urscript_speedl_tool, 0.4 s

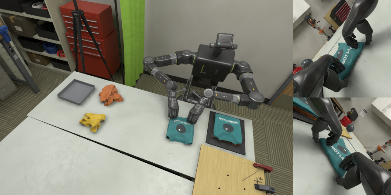R 222 1006 765, -8 97 -25, 19 -23 -96, 30, tips 15 25 124, 21 70 126, 4 69 125, -12 70 122, -28 72 109. L 351 1006 724, -8 97 -25, 70 23 67, 29, tips 15 -25 124, 21 -69 125, 4 -69 126, -13 -70 122, -28 -71 109. Base. Camera 1026, 2 73 68, 100 -2 0

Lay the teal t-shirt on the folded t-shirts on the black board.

speedl(in_tool([-0.005, 0.012, 0.002, 0.00, 0.00, 0.00]), a=5) # right
rq_move(220) # right
set_thumb([0.002, 0.015, 0.000]) # right
set_index([0.000, -0.019, 0.000]) # right
set_middle([0.000, -0.019, 0.000]) # right
set_ring([0.000, -0.018, 0.000]) # right
set_little([0.000, -0.017, 0.000]) # right
speedl(in_tool([-0.006, -0.011, 0.002, 0.00, 0.00, 0.00]), a=5) # left
rq_move(212) # left
set_thumb([0.001, -0.012, -0.001]) # left
set_index([0.000, 0.013, 0.000]) # left
set_middle([0.000, 0.016, -0.001]) # left
set_ring([0.000, 0.020, 0.000]) # left
set_little([0.000, 0.017, 0.000]) # left
set_base([0.000, 0.000, 0.000])
